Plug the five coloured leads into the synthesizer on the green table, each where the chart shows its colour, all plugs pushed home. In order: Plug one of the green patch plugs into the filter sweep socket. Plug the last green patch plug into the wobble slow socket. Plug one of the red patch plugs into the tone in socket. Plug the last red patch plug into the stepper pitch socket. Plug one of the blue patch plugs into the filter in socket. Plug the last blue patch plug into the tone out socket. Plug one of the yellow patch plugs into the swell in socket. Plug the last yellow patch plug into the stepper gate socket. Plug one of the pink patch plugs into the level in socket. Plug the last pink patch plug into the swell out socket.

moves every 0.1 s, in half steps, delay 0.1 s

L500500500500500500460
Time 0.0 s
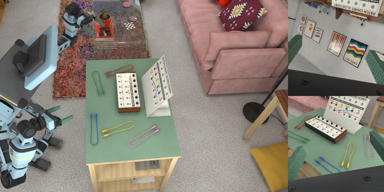C554 R424812442569528567572472437110e362861368 L451798591581527447551514585110e390857631

L503504497500502500460
L508512493503502501460
L520530485506508505460
L535548472508516506461
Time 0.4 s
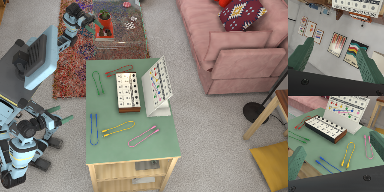C554 R424812442569528567572472437110e362861368 L453800590580528446552513584066e390858631

L544570461511520509500
L546590454514522510500
L541610449514524510500
L534624447515526508500
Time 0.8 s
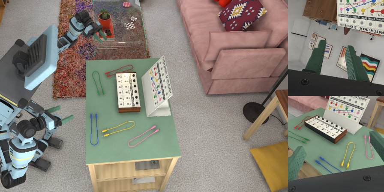C554 R424812442569528566572472437110e362861368 L462817581568538437564510576034e389861630

L523630447517526507500
L517632446517526507500
L508632445517526507500
L500632446517526507500
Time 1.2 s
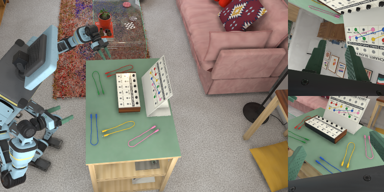C554 R424812442569528566572472437110e362860368 L467849567550551430579505561034e385871626

L491630444516526505500
L484626442516526505500e491526484
L475612441518526505500
L469596443518526503500
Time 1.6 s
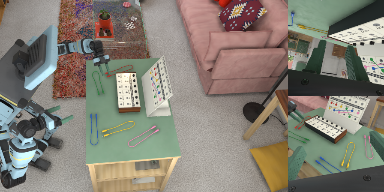C554 R424812442569528566572472437110e362860368 L464873556535561429589502546034e383875624

L467574450516522503500
L471552463511516503500
L483532478506510500500
L493516490503504501500
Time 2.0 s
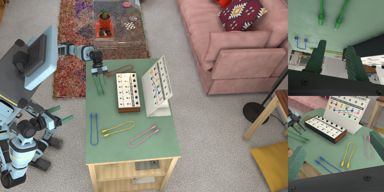C554 R424812442569528566572472437110e362860368 L458889545524568431595499532034e383877622

L499506496
L500502500
hold
hold
L500500500500500500489
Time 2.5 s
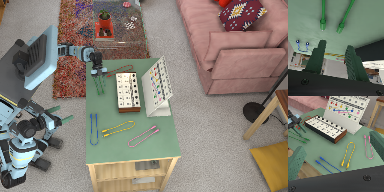C554 R424812442569528567572472437110e362861368 L457889545523569431595500532034e383877622

L503508495
L506520492
L508534487
L510542484
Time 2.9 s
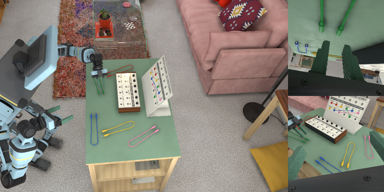C554 R424812442569528567572472437110e362861368 L458894543523569431595500532023e384879621

L507540489
L505534496
L502524499
L500514500
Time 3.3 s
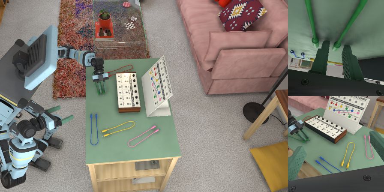C554 R424812442569528567572472437110e362861368 L459900542523568431595500532023e383881619

L500516500
L500516500503500501477
hold
hold
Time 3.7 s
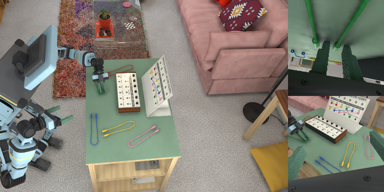C554 R424812442569528567572472437110e362861368 L458900541523568430595500531010e383881619

hold
hold
hold
L507496502e503502497
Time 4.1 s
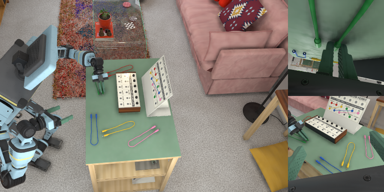C554 R424812441569528567572472437110e362861368 L459900541522568430595501531009e383881619

L507470502e513494500
L504432501501500497500
L503406503502502493500
L513400507507510483500
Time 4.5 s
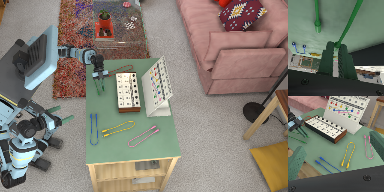C554 R424812442569528567572472437110e362860368 L460887542524569431595498531009e387877621

L526408511513520469500
L538438515521530454500
L547468515528536443500
L548488512533540439500
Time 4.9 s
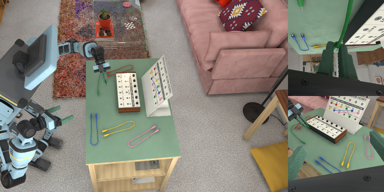C554 R424812442569528567572472437110e362860368 L466874544531569435594469513009e394870623

L547496508538540440500e518488498
L545498503541540443500e520490498
L541498496543542444500
L537500490546542446500
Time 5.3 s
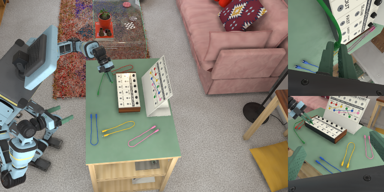C554 R424812442569528566572472437110e362861368 L476873545544570444569434472009e399866623

L533500485547542449500
L529500480550542453500
L528500474553542456500
L523500467554544460500
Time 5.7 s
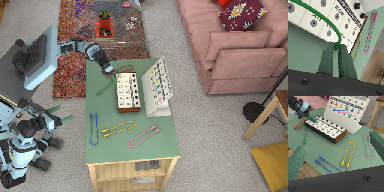C554 R424812442569528566572472437110e362860368 L483873542554570454526434430009e405863621

L521500462555544462500
L518500457556544465500
L515500453557542469500
L511500455553538475500
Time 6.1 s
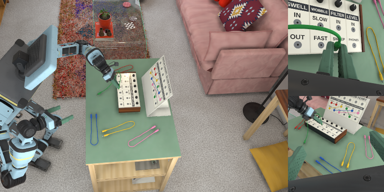C554 R424812442569528566572472437110e362860368 L488873531561572466479473406009e418862612

L506502460545532482500
L504510472528520489500
L501520485513510494500
L501522496505504496500
